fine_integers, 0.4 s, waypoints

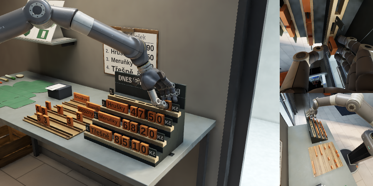R 764 -486 1057, 36 -31 -88, 91 33 26, 20, tips 0 -6 173, 30 39 178, 0 37 178, -30 37 178. Camera -56 -1275 1517, 61 71 -34, 76 -65 0
76422,-48627,105665,15770,21197,-472,1974,0,-645,17308,3034,3879,17779,0,3659,17806,-3034,3719,17848

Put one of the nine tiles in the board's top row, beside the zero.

75529,-46664,109038,15815,21245,-415,2017,0,-636,17358,3034,3833,17839,0,3673,17799,-3034,3689,17842
